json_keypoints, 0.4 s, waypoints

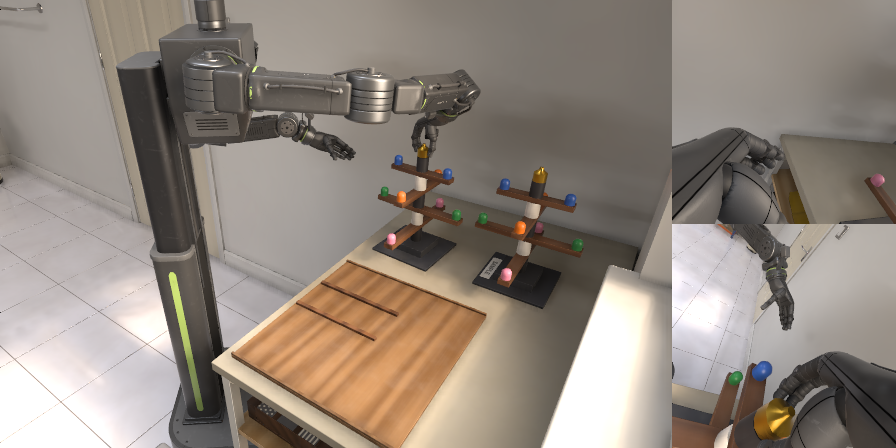R 563 12 304, 0 0 -100, -42 91 0, 35, tips 12 16 105, 20 63 106, 5 63 105, -8 34 55, -18 33 50. L 370 260 200, 61 -61 -51, -63 -76 16, 81, tips 13 10 103, 18 -89 104, 3 -90 105, -11 -90 102, -24 -88 86. Base. Camera 257 -1151 742, 5 87 -49, 100 -6 -1
{"right": {"points": [563.2, 12.4, 423.7, 574.8, -12.8, 303.8, 552.1, 36.8, 303.6], "thumb": [12.2, 15.7, 104.5], "index": [20.0, 62.6, 105.8], "middle": [5.3, 63.1, 105.4], "ring": [-8.4, 33.6, 55.3], "little": [-18.0, 32.5, 49.8]}, "left": {"points": [297.4, 333.4, 260.7, 338.3, 221.8, 207.7, 402.2, 298.0, 192.1], "thumb": [12.7, 10.3, 103.3], "index": [17.7, -89.1, 104.2], "middle": [3.3, -89.5, 105.2], "ring": [-10.5, -90.1, 102.1], "little": [-23.6, -87.9, 85.7]}, "base": [0.0, 0.0, 0.000]}

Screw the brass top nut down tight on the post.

{"right": {"points": [563.1, 12.3, 422.9, 572.0, -8.8, 303.0, 554.5, 32.5, 302.8], "thumb": [12.2, 20.7, 104.5], "index": [20.0, 55.6, 105.8], "middle": [5.3, 58.1, 105.4], "ring": [-8.5, 33.6, 54.9], "little": [-17.4, 32.7, 49.2]}, "left": {"points": [297.3, 333.4, 260.6, 338.2, 221.8, 207.8, 402.1, 297.9, 192.1]}}
